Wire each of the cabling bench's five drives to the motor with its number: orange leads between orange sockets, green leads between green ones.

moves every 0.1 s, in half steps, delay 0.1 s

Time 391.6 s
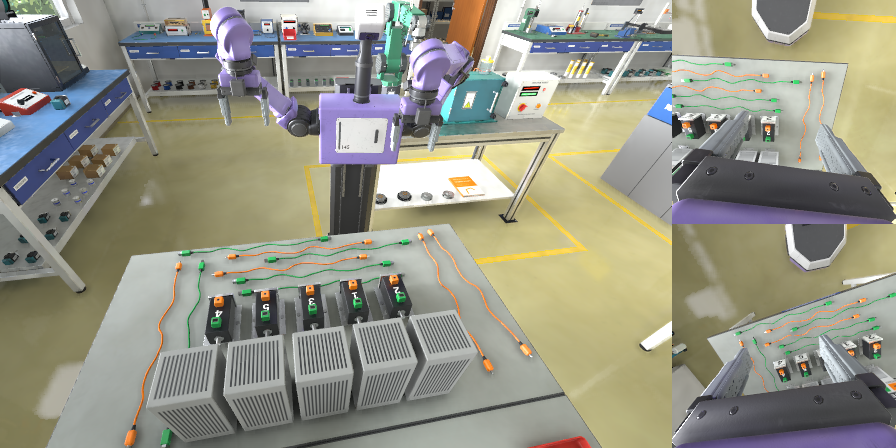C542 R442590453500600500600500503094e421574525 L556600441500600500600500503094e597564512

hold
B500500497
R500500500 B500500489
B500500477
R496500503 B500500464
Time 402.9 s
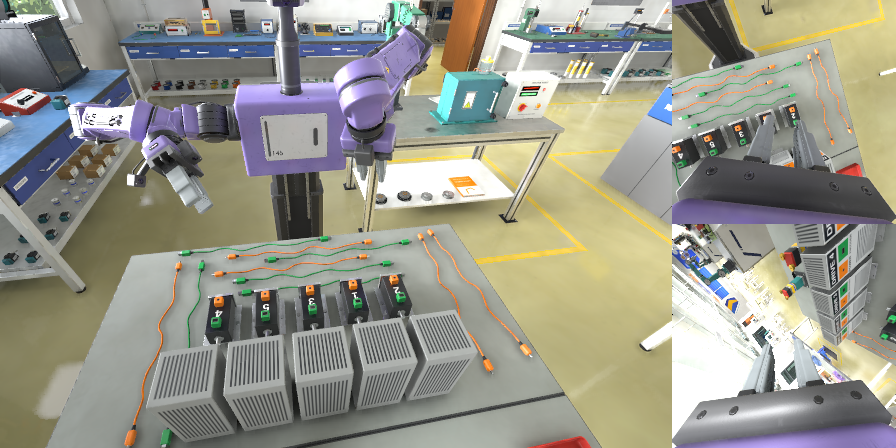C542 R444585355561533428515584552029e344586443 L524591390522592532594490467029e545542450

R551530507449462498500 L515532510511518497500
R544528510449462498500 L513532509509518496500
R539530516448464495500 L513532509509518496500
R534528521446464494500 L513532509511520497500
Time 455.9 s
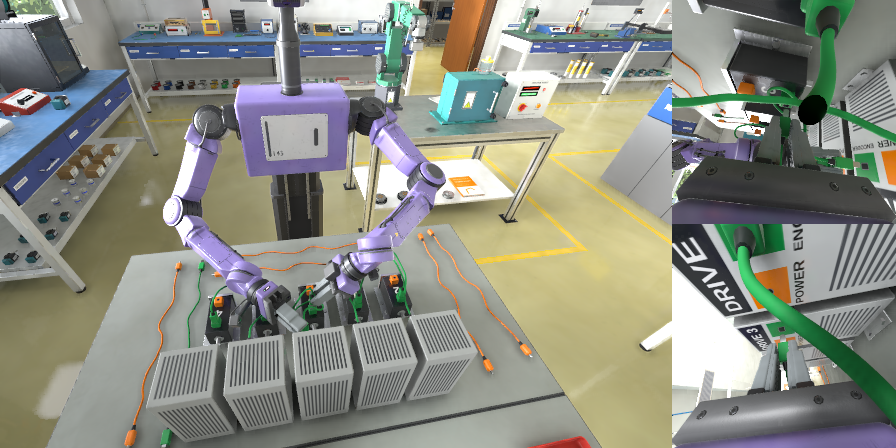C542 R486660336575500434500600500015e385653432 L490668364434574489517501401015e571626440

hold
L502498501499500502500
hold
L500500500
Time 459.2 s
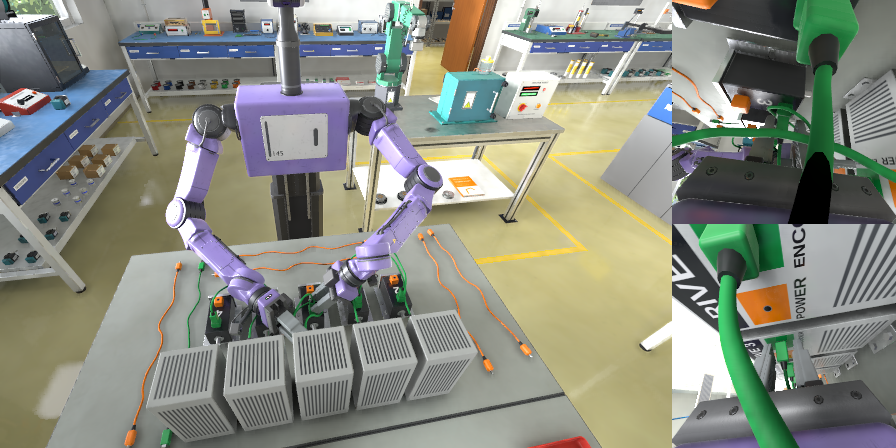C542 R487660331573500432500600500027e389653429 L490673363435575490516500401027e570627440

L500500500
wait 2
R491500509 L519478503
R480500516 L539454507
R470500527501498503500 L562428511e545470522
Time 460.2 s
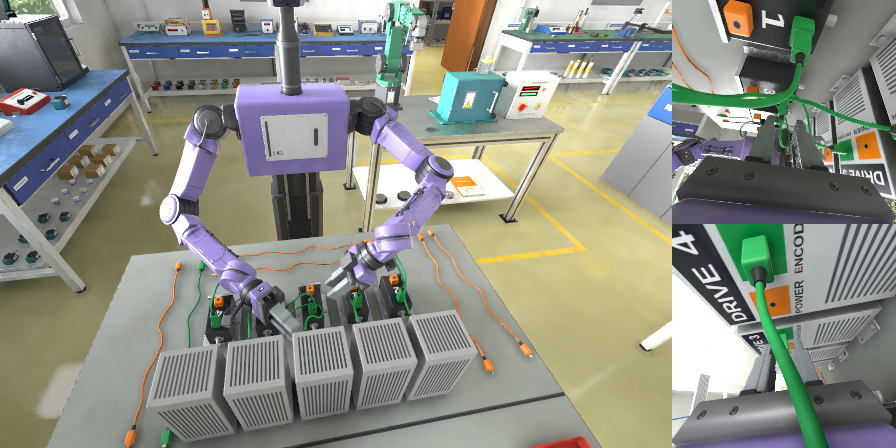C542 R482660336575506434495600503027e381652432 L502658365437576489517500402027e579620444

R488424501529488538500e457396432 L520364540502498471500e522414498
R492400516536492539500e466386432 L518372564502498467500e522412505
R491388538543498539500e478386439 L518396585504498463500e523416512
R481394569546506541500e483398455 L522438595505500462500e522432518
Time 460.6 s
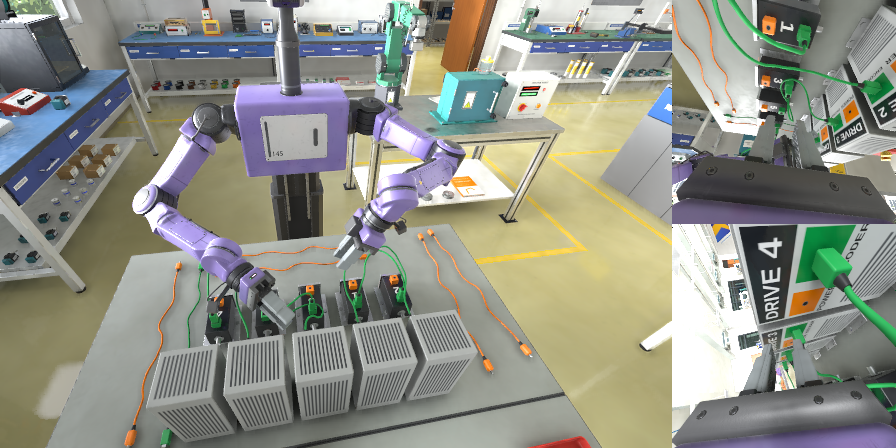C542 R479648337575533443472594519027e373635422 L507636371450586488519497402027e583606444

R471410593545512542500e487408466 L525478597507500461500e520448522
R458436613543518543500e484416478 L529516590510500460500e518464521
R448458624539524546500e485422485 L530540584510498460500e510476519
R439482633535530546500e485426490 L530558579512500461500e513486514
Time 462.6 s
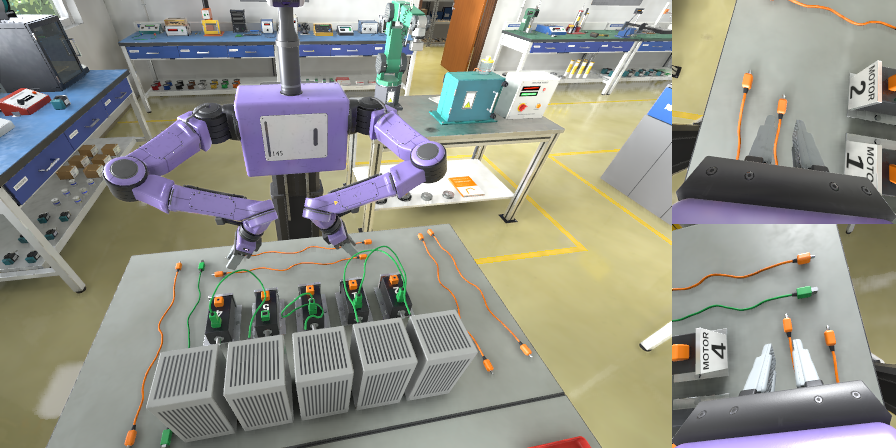C542 R422684406446584490482501598027e373609411 L520685424554584509517500401027e566605431

hold
hold
L500500500500500500500
hold
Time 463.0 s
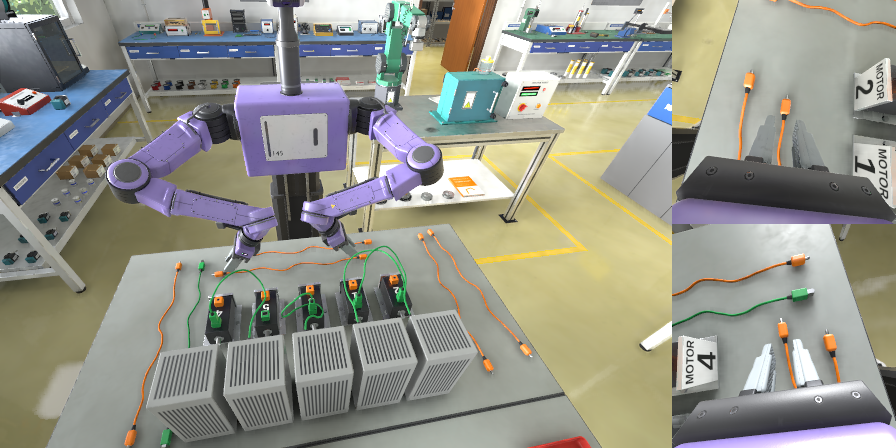C542 R420687407443582491485500599027e374610411 L520687425556582509516500401027e565606430

R496502498499500502500 L502502501499500497500
R481512497499500511500 L517512502502498488500
R466524496496498520500e514514496 L532524503505494478500
R457534495495498527500 L540534505506494472500
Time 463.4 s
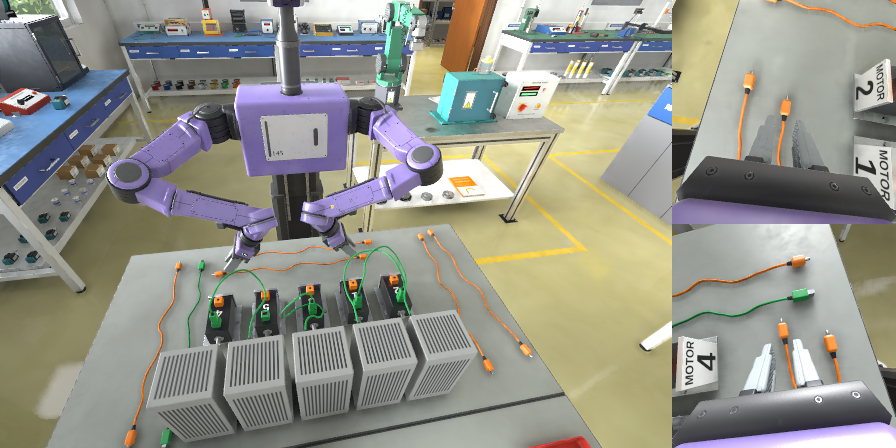C542 R419687407442581491485500599027e374610410 L521687425558581510517500401027e564606430

R458534494496498529500 L539534507506496472500
R466528496497500523500 L533528506503500477500e475516491
R477518497498500517500 L523518503501500485500e484516496
L512510502500500491500
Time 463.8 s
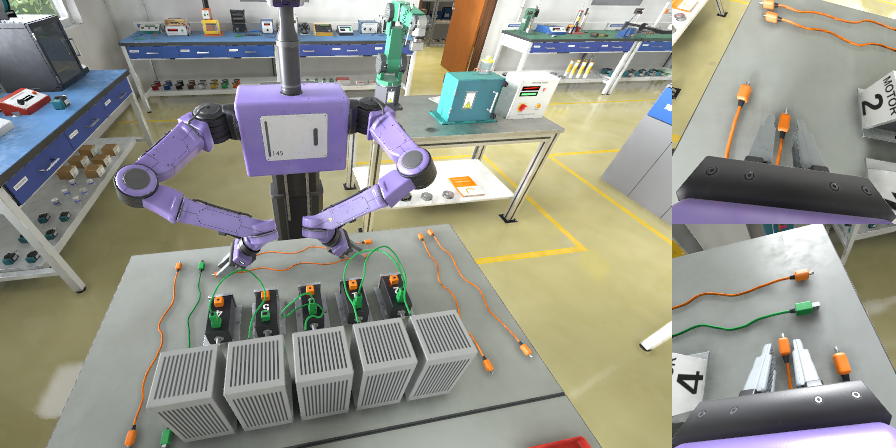C542 R412693406429570489484500599027e378613409 L528693426570570514519500402027e558608427

R496504500
hold
hold
hold
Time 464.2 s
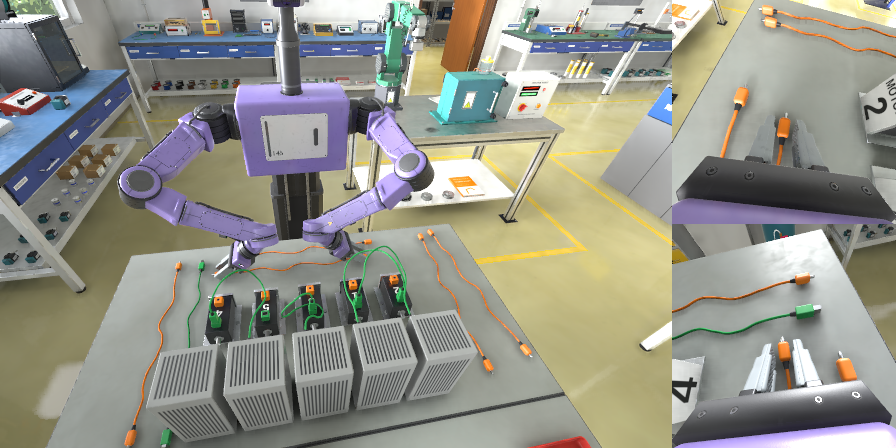C542 R411694406427567488484500599027e379614408 L529694427573567514519500402027e557609427

R502498501500500500473 L500500500500500500473
hold
hold
R500500500
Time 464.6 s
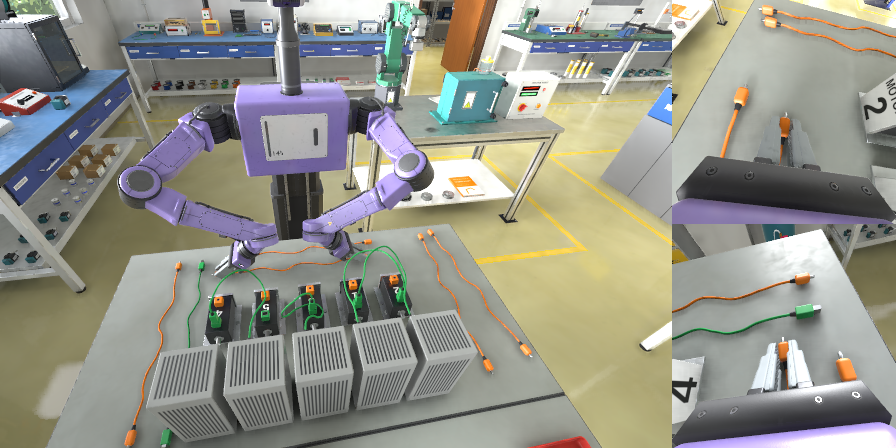C542 R411694406427567488484500599015e379614408 L529694427573567514519500402015e557609427

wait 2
R500478500498502499500 L499472502501502503500
R500454500 L497440501503506504500
R499432502498506499500 L491402491501510507500e520424501
R497424505501508498500e494428494 L486378479498514508500e523408508
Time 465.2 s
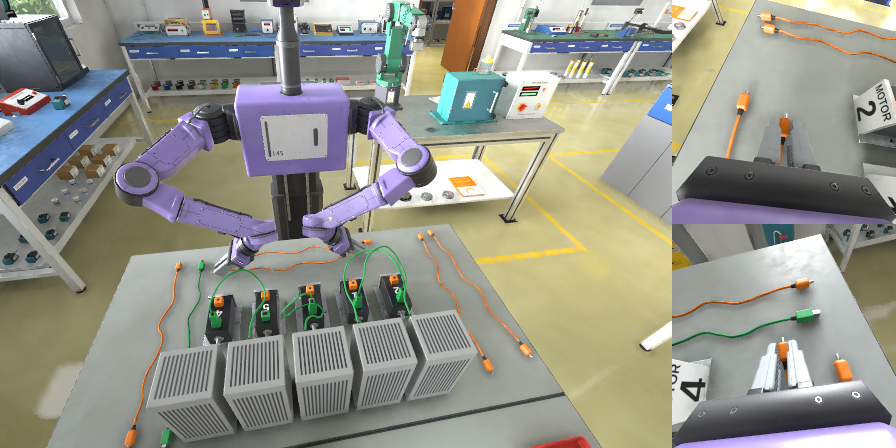C542 R411690405427568488485501599015e379611408 L529688426572568513517501401015e558605427

R492422507502510496500 L479364462493518512500e524402515
R486424509504512497500 L473358449488520514500e521400520
R482426508505512496500 L464358436484522517500e515408524
R480428508506514492500 L456360429483524516500e510418524
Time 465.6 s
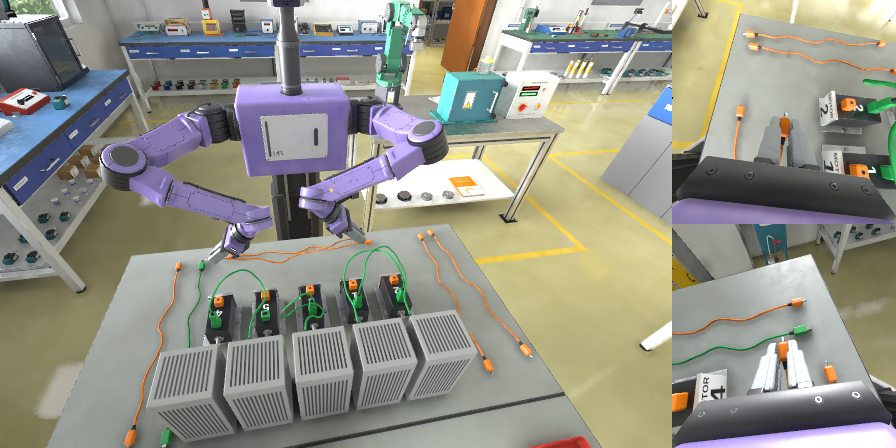C542 R409676407428569493491500600015e376599408 L525665420567574502506497400015e562589429

R480428508505516487500 L446366419482526517500e504440518
R480428508505518482500 L437376410483528518500e497462510
R483430507506522476500 L428396393483530518500e484488496
R485434508507526470500 L421416381486532518500e469514481
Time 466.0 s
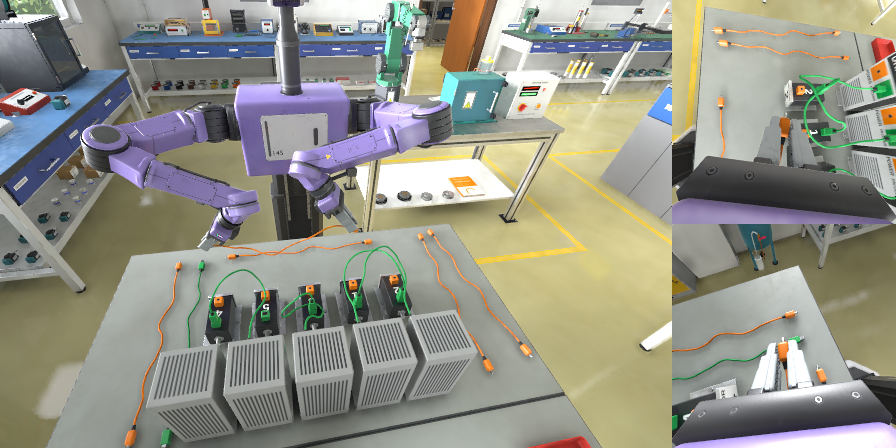C542 R406663408435576502500497600015e366590415 L515642405557580484492486401015e563577433

R489442508505528464500 L413444370488532514500e452528470
R493450510505528462500 L407468364488532510500e435544461
R500458513505526462500 L403488362486532504500
R508466515505526460500 L401498363483534498500
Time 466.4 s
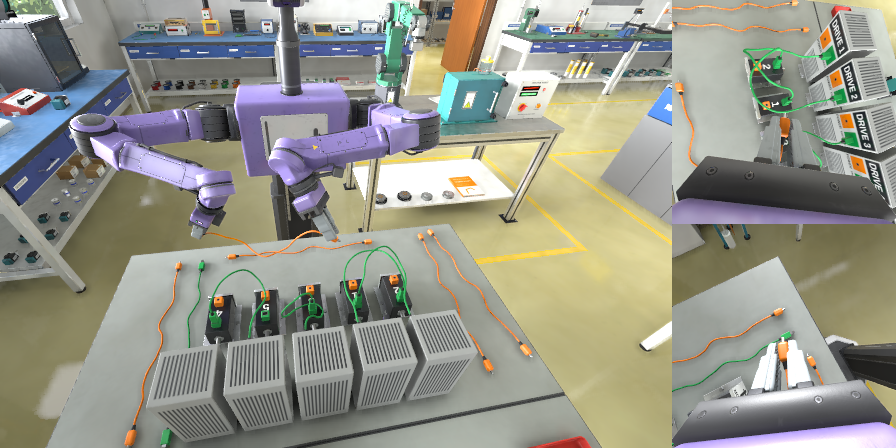C542 R404653410454588514516492598015e353589428 L500632383547583469475479406015e555580428

R520476513508522459500 L397496366478538490500e395574467
R533484506509520457500 L397490370474542484500e392568477
R545498488509514457500 L405486381471548482500e410556486
R551512468506512455500 L416494394471554482500e440544493
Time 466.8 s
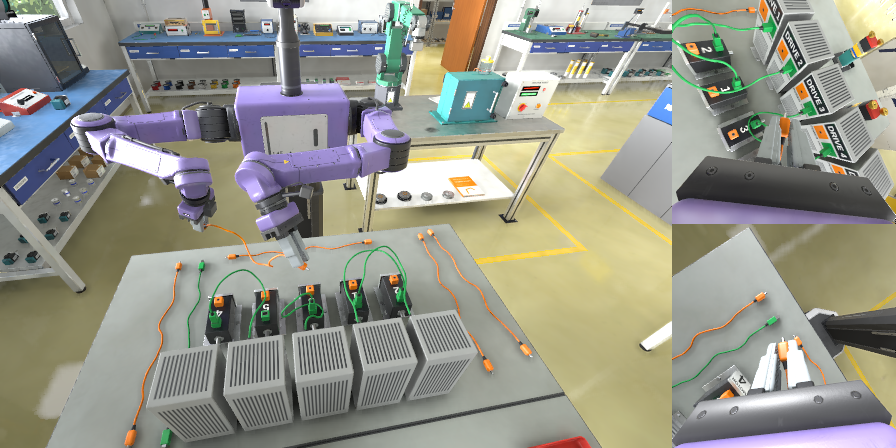C542 R408649412480595523526482595015e346592438 L482631359542575450453471417015e538592422

R555530443499510454500 L435524409476560485500e477540497
R556544425492512451500e500512500 L454556421483562489500e506540501
R549556417484516449500e493528512 L472588438490562493500e526544502
R538560416476520447500e487526529 L482602452497558496500e539546503
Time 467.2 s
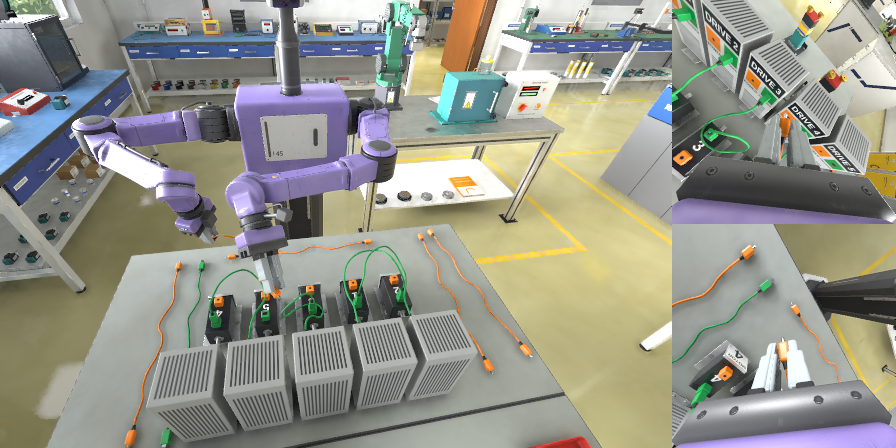C542 R417654402509597524526475593015e345594439 L471636344527565429426467442015e530599421

R524562425469522447500 L489604469501552498500e545542506
R514558435463522451500 L494594481500546500500e542538506
R505550448459524453500 L498574487499540502500e542526506
R501540460457524457500 L500558491499534502500e536524508
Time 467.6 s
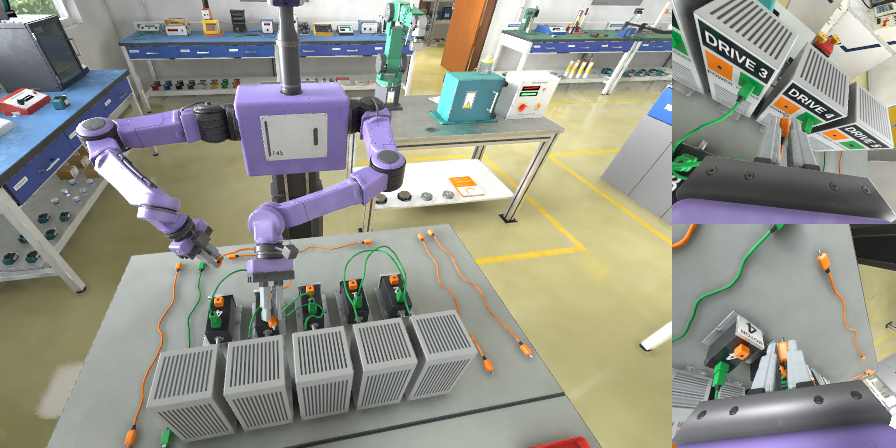C542 R422665389541591504531482593015e342598444 L469653338506564424411468467015e537606422

R500528475460520465500 L500538491499526502500
R498514483465518472500 L500520491496520503500
R501510480475514480500 L501508489496514503500
R503506468481510485500 L504502488
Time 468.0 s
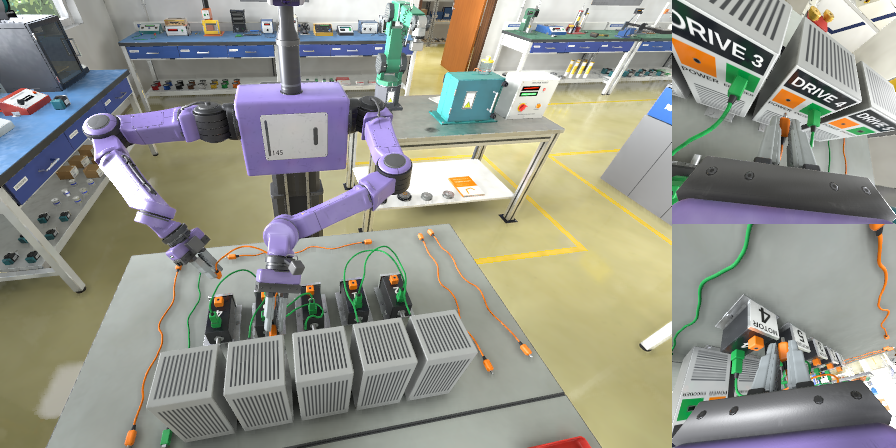C542 R422669384558579478540496591015e339600456 L469659336493563423408467481015e542609423

R509504448 L503500486499504502500
R512504434 L504500484
R512504434 L503500486
R509502446 L502500488
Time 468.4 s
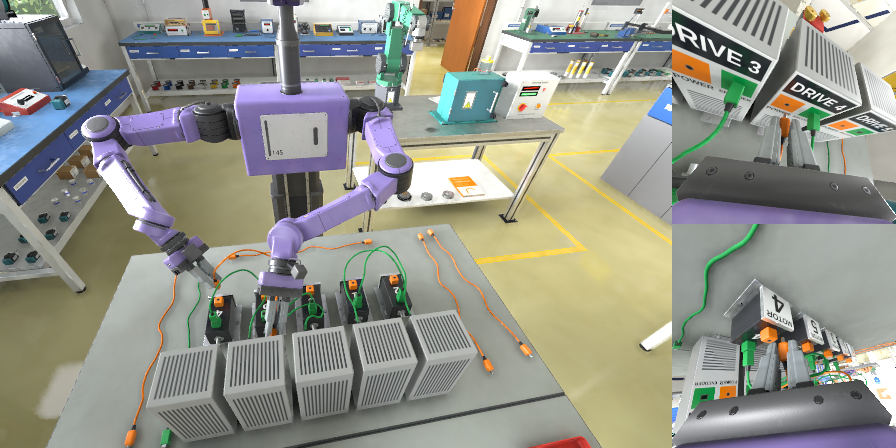C542 R423670375561574471543500590015e339600453 L470659334490563423407466484015e543609423

R505500469
hold
hold
R500500500
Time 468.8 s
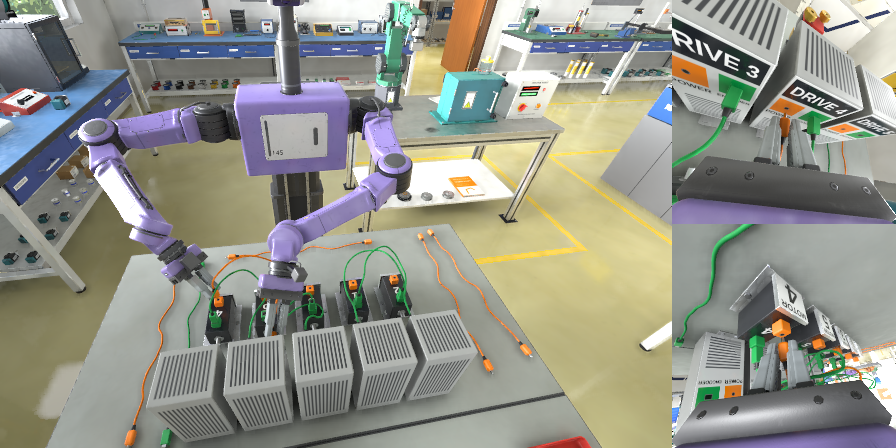C542 R424670369560574471543500590015e342600446 L470659333490563423407466484015e542609423

hold
hold
R500502500 L501500494
R500506500 L501498489
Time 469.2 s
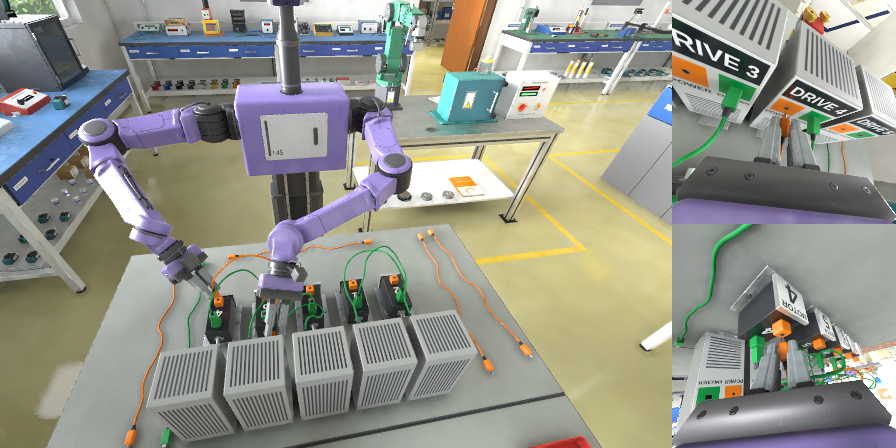C542 R424670369560574471543500590015e342600446 L470659332490563423407466484015e542608423

R500510500 L501498485
R501514498 L502500483498500499500
R502518496 L503502481
R502520496502500501500 L503504481
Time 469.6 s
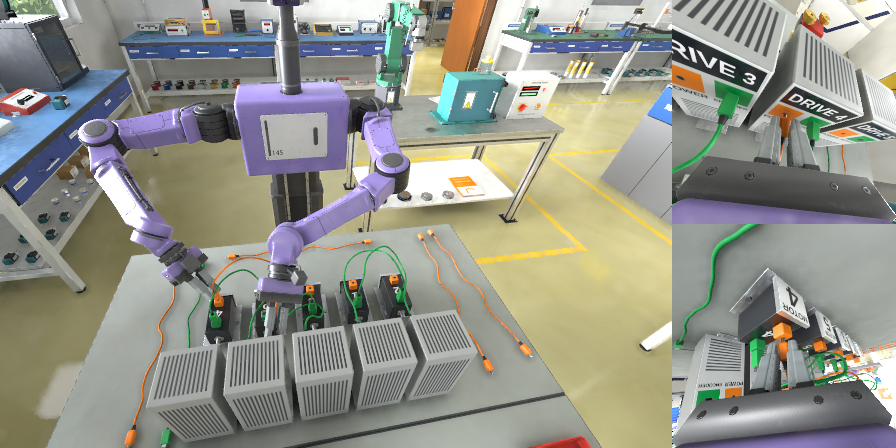C542 R424672369561574471543500590015e342600446 L470659330490562422407466484015e541608423

R500518496 L502504483498500499500
hold
hold
hold
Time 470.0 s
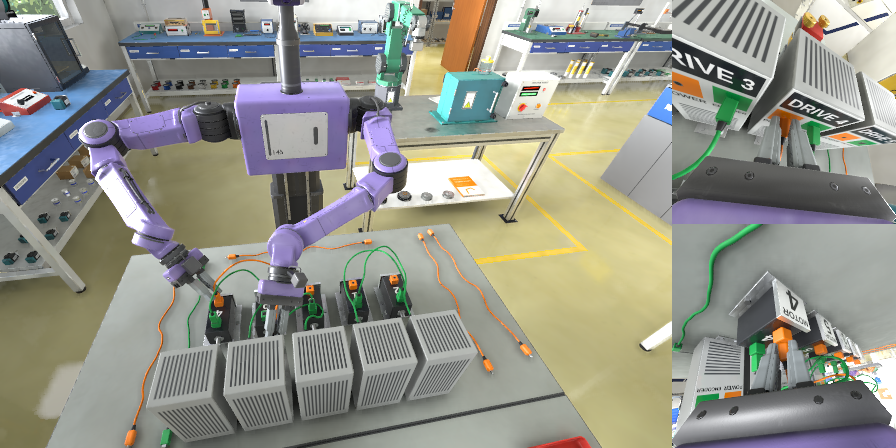C542 R424674369561574471543500590015e342601444 L470659328491562422407466484015e539608423

R501514494501500503500 L502504488e497510501
R501520494 L503506481497500501500
R502522492 L502506479
R502524492503500504500 L503506477
hold
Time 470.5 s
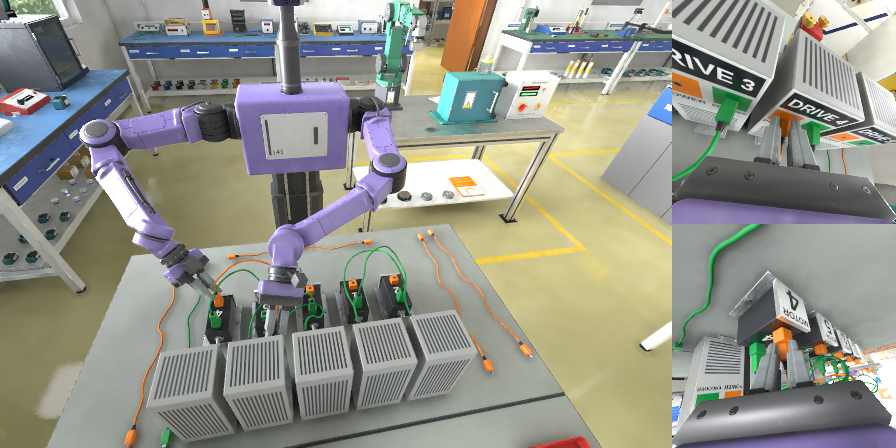C542 R424674369561574471543500590015e343601444 L470659328490562422407466485015e539610423

hold
hold
R500512496 L501504489
R499500497504500502500 L500502500500500500500
R499498497502500501500 L499502502
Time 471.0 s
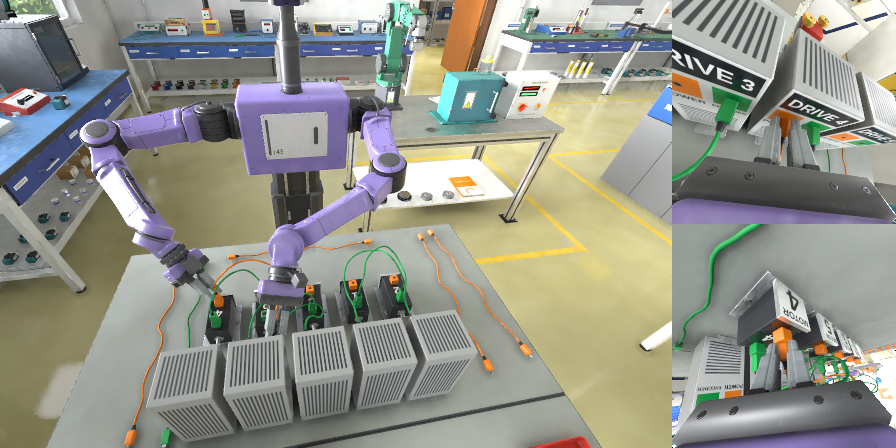C542 R424674369560574471543500590015e343601444 L470659328490562422407466485015e539609423

hold
hold
hold
R499498497500500500512 L499502502500500500512
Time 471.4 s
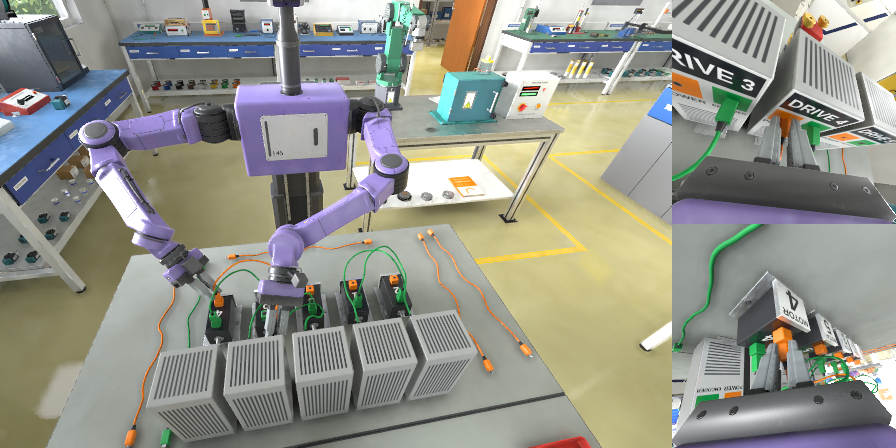C542 R424674369560575472543500590015e342601445 L470659328490562422407466485015e540609423

hold
hold
hold
R502500501
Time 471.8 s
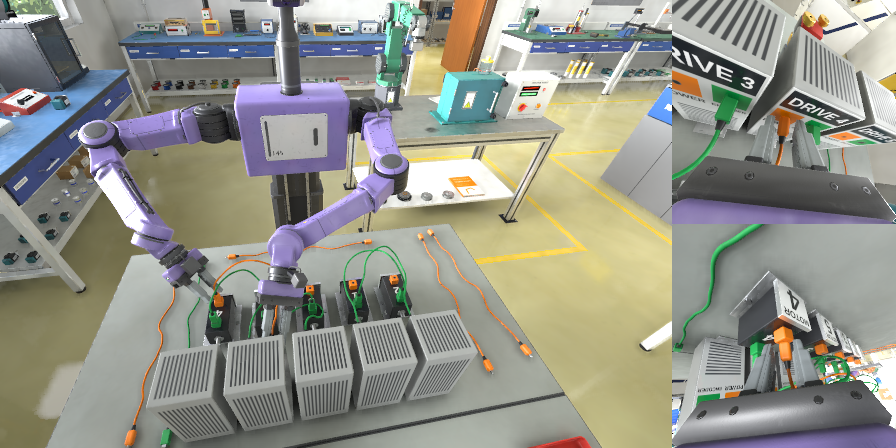C542 R424673369560575472543499590027e342601445 L470659329490562422407466485027e540609423

hold
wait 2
R485480508 L503484520
R470462514499498502500 L506468540
R466456513501488514500 L509454548503504499500e548480507
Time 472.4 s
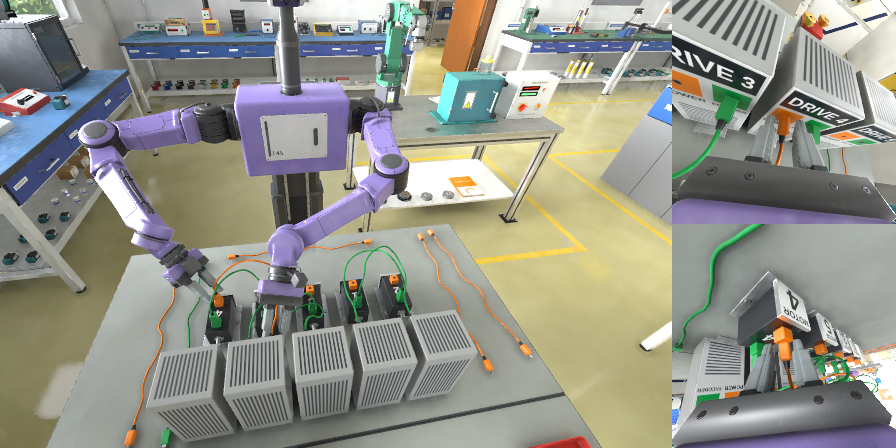C542 R424673369560575472543499590027e342601446 L470659329490562422407466485027e541609423

R471460507506478528500 L509448543506510501500
R483464502508470540500 L514440525506514501500
R490460497507468547500 L522434510504514502500
R496452498500470552500 L536422492498514504500e548466512
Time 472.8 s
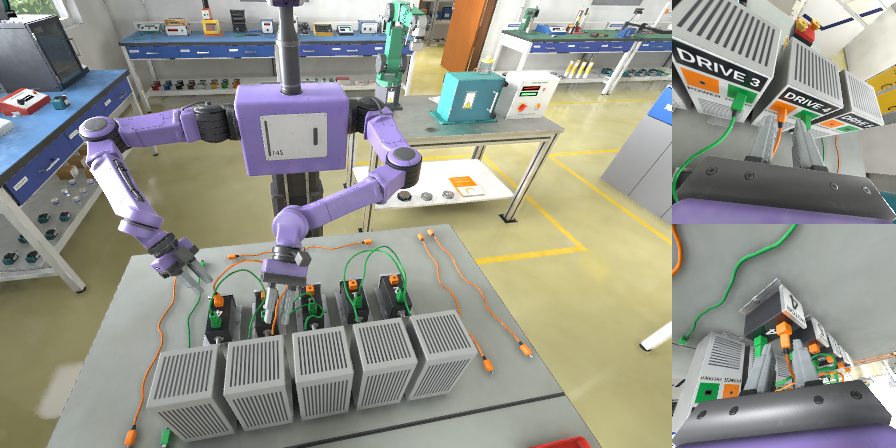C542 R418666371552583479533503594027e341599447 L472650337486563424407466488027e549604424

R502442501490472553500 L552412480491512504500e556472518
R507432499477476551500 L574406471486508504500
R511426492467480546500 L597408468483504502500
R513426480456482536500e507488488 L619422473485498499500e576480540
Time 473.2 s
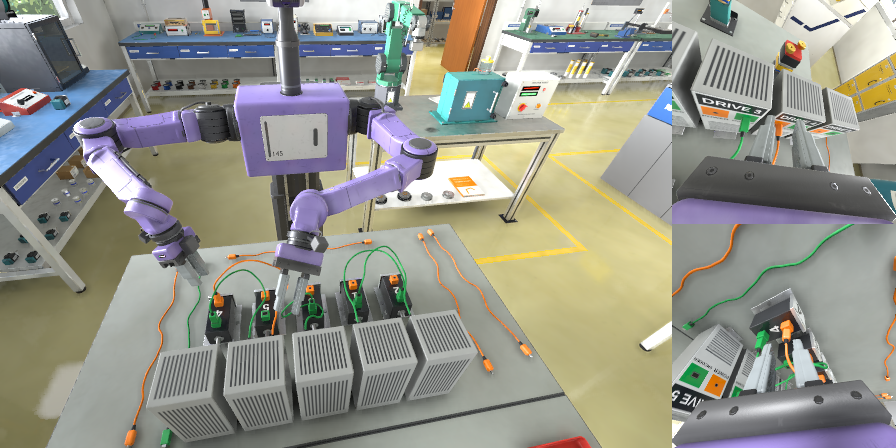C542 R418656371528594482514514598027e344595440 L480635334480560423407464496027e559598427

R512424468449482527500 L633438480486496497500e581486548
R513426459446482521500 L643454495488492493500e584490556
R510426451445480518500 L651466506490490490500e583490562
R508428443444478516500 L655480519493486487500e578494566
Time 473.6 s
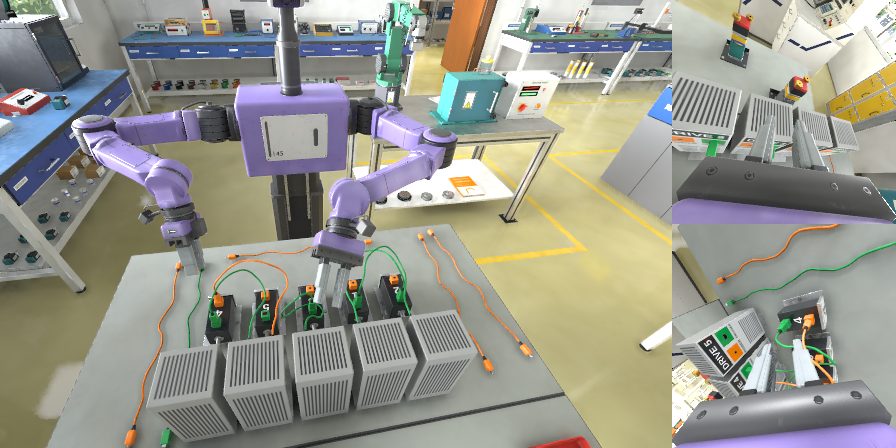C542 R420643366513590458498543590027e345593439 L502623330482553417406465498027e572595435

R503432436447476515500 L656494526496484486500e573496571
R497440426449476516500 L656506535500482484500e566502571
R490446417451474519500 L655512537501480485500e559502572
R483460409454474523500 L655520537504478484500e553508571
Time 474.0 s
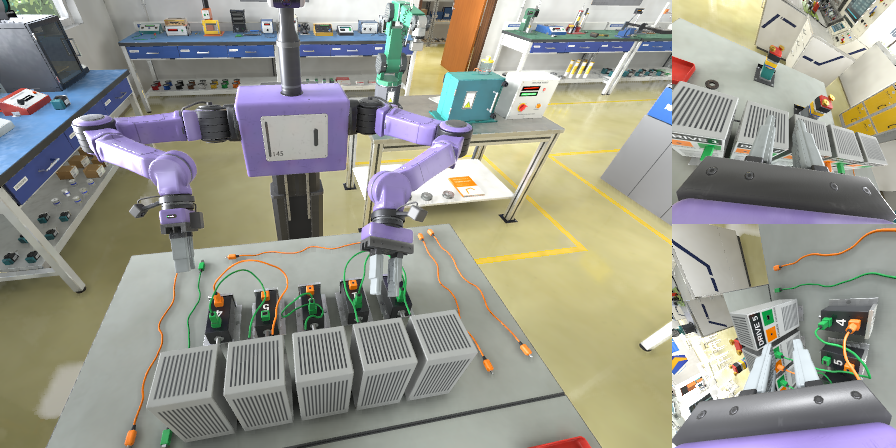C542 R421631355513573433481569570027e345593440 L530621335493551414404472491027e586594447

R476474404456472527500 L656526535506476485500
R471496396463470532500 L656534531508474486500
R467516392467468537500 L655542524508474486500
R463542390473468542500e520514467 L651548515508476486500e522514539
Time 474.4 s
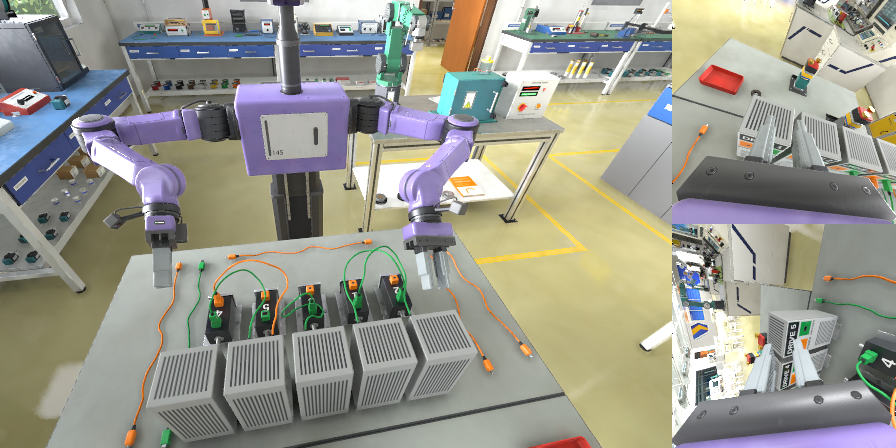C542 R418625338516555418459579545027e346593438 L558625341510553416405481477027e595595459

R461564391477466544500 L647556505509480487500e515520528
R461586398482464547500 L638566496511484488500
R463598408485464549500 L626572490512490490500
R468606420490462549500 L607586487511498492500
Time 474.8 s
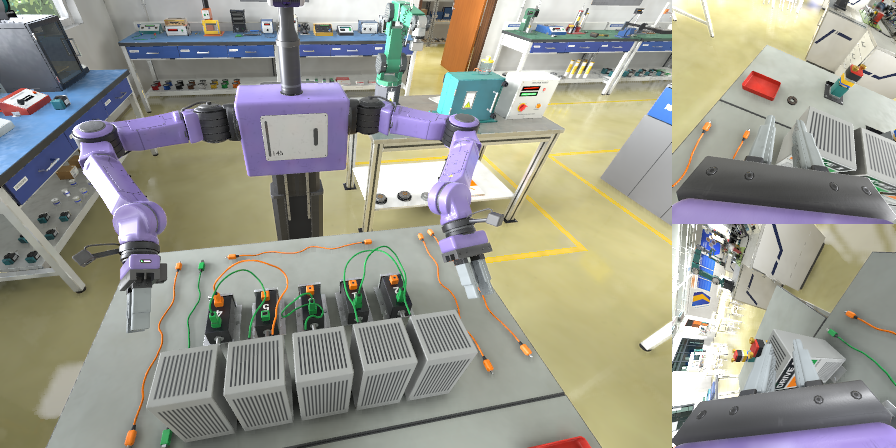C542 R411634319520547414432570523027e350595431 L584634342525556421407490464027e597598465

R473610431491462547500 L589594486512506495500
R483610443493460546500 L566606490513514498500
R492612455496460546500 L547614493512522499500e491530484
R502610467499458545500 L524618502512526502500e490532481
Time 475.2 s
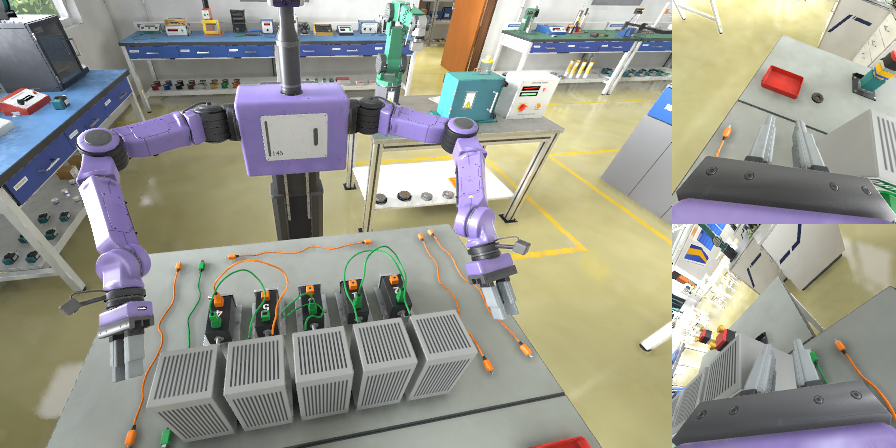C542 R407653306526549417412547500027e358596422 L601651340525561425406497465027e596600463

R509610480504458543500 L509616509512526502500e490532485
R513604493510460541500 L497606514514522503500e488530480
R512596502514464542500 L493596517517518502500
R511580506520468540500 L491580513520512501500
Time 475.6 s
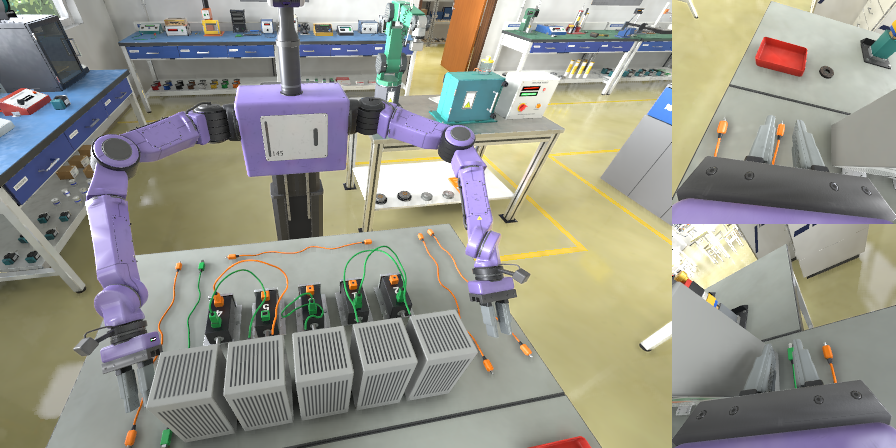C542 R408673301533558426406523477027e373594410 L604671341514567427402498480027e594606460

R510564507522474539500 L493566510521508500500
R509540505521482534500 L495550504521504500500
R508524502517488527500 L496536503518500500500
R506510501511494517500 L499520502512500499500
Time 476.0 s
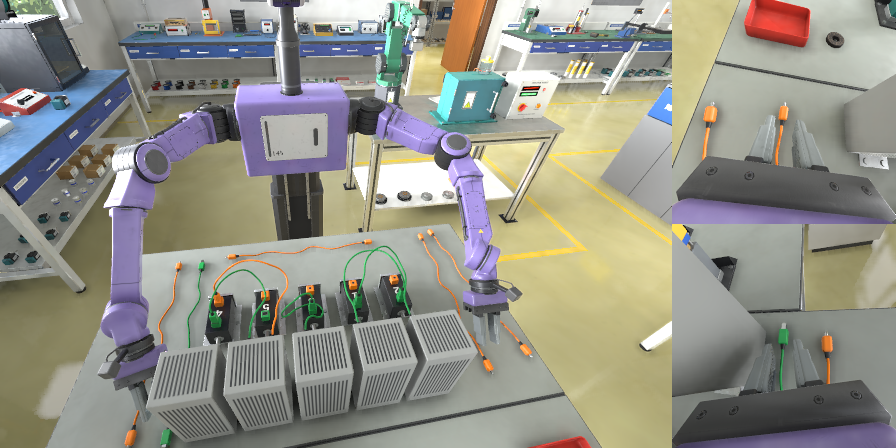C542 R410686302529574439408505462027e394593402 L602684342509576435401499485027e591609455

L499508502
hold
hold
hold
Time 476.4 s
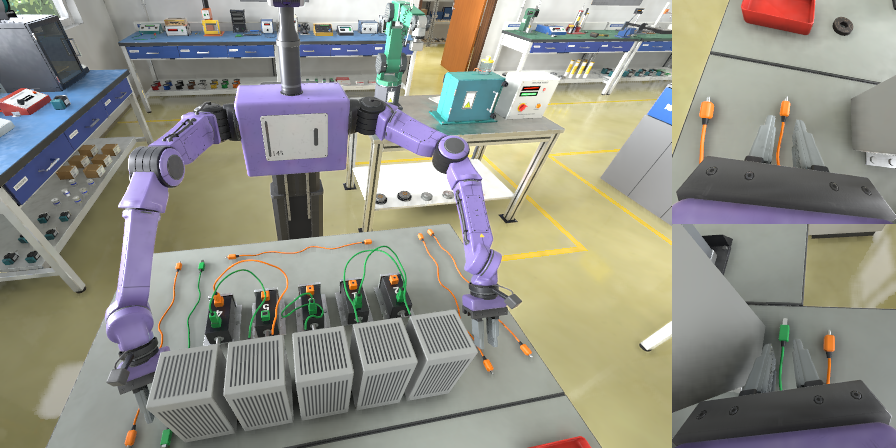C542 R411687302525579444409501460027e401593401 L602687343509579439401500485027e589610453

R506514485490500497500 L502514483489498499500
R513528471480500491500 L503528468477498497500
R515538463474500489500 L505536460471498496500
R511534463473502488500 L504534459471500496500
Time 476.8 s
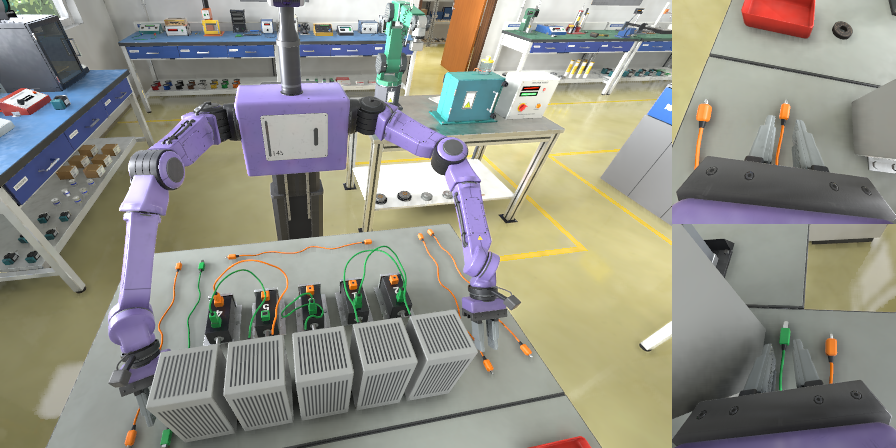C542 R413689300527575440409500459027e399598401 L603689340510575435401500484027e588612452

R507524470478502490500 L503526468477500497500
R501516480483502493500 L504518480482500495500
R501508489 L503508490490500497500
hold
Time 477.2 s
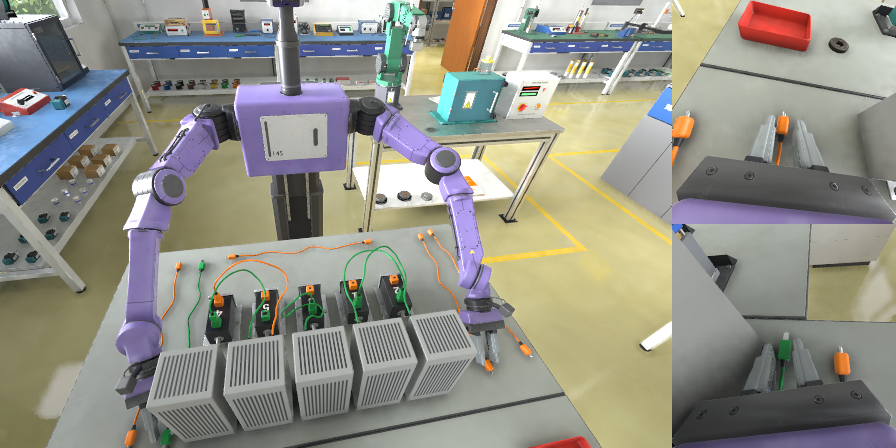C542 R414694295531565430408500460027e396610402 L603694334512565425401500484027e584617448

L501500498
R500500500498500499500
hold
hold
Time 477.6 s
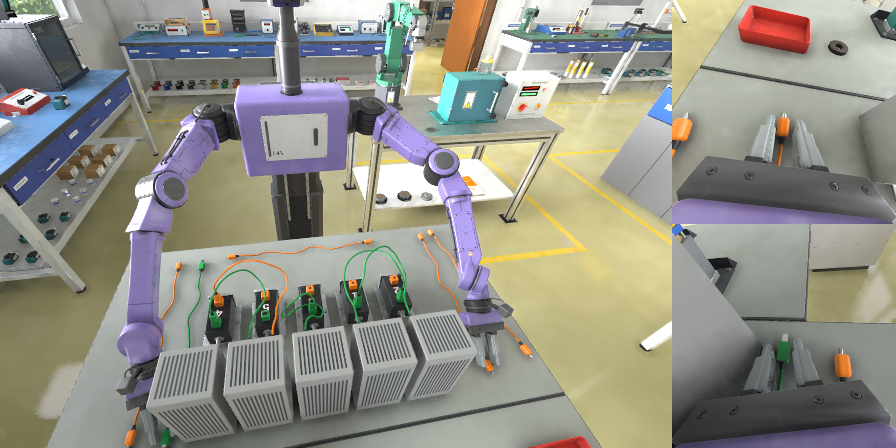C542 R414694294531563429408500460027e396612403 L603694334512563424401500484027e583618448

hold
R500500500500500500473 L500500500500500500473
hold
hold
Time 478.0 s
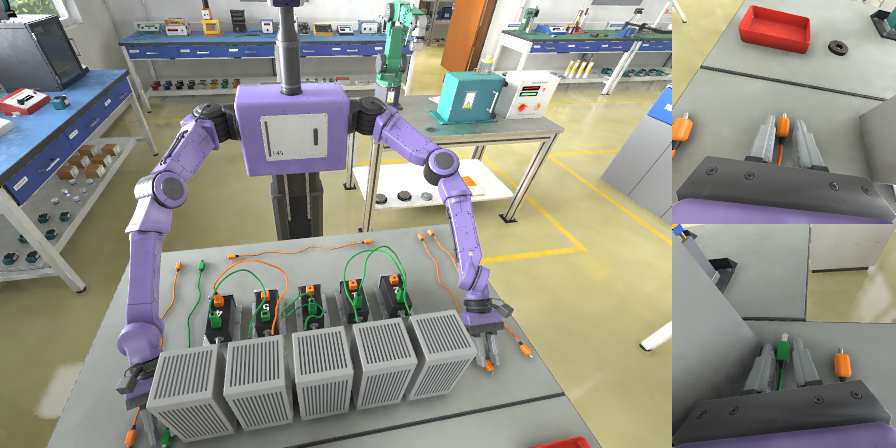C542 R414694294531563429408500460019e395613403 L603694334512563423401500484019e583618448

hold
hold
hold
R500472500499502497500 L500474500e513492509
R495442502499504493500 L500446500499500502500
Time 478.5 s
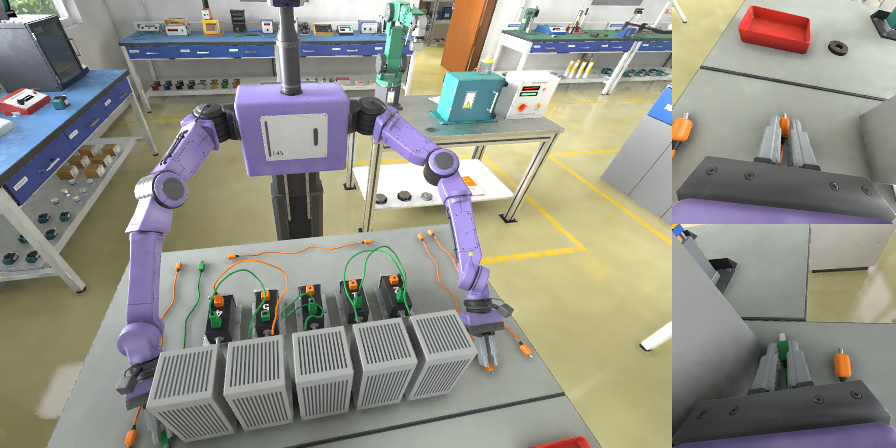C542 R414694294531563429408500460015e395613403 L603694334512563424401500484015e583618448

R485404503497508485500 L498408499498500504500
R475382509493514474500 L493384501498500508500
R472362515491518466500 L485362499498498508500e538440536
R475350521489522460500 L478352499497498510500e535444537
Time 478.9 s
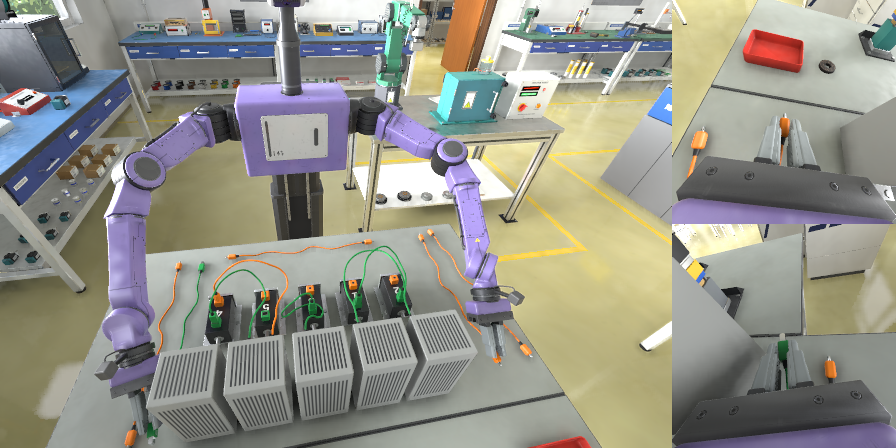C542 R411678295532558425406509466015e386601404 L603678333511563423401497484015e588612452

R486344531489520456500 L470348500497498510500e529448538
R495342540489518453500 L463352505497498510500
R504348552491514450500 L448356509495498509500
R511358560491510448500 L433362512494498511500
